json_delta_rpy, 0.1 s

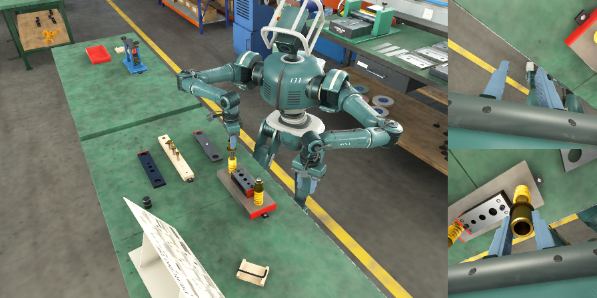R 416 -78 187, -1 0 -100, -70 -71 1, 29. L 470 280 152, 0 0 -100, -7 -100 0, 40. Base. Camera 1413 579 1067, -65 -46 -61, -55 83 -4

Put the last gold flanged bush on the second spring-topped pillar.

{"right": {"position": {"x": 0.1, "y": 0.1, "z": -9.7}, "grip": 0.00}}
